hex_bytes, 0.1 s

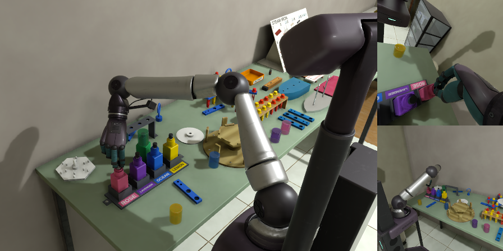R -177 745 876, -3 100 -7, -1 -7 -100, 3, tips 17 36 124, 24 53 125, 5 57 122, -10 43 56, -22 42 51. Base. Camera 880, 3 56 83, 100 -5 0

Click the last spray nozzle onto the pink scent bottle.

801801806800800800FFF800800800800800800800800800800800800800800800800800800
